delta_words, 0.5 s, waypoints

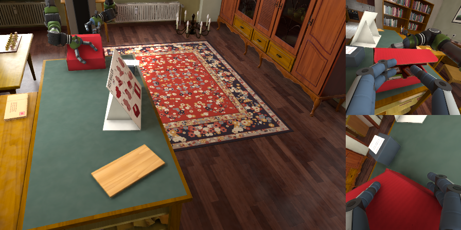R -505 839 1686, 71 69 -10, -56 48 -67, 100, tips 0 -58 146, 12 58 147, -12 58 147. L -532 748 1894, -13 25 -96, -99 -11 10, 28, tips 0 23 145, 12 -22 147, -12 -22 147. Base. Camera 942, 4 61 79, 100 -6 0

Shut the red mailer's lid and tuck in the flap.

R right 0 tipaway 0 open 1t500500500i500500500m500500500 L left 50 up 13 near 43 ccw 1 tipleft 2t500500500i500500500m500500500 B500500500
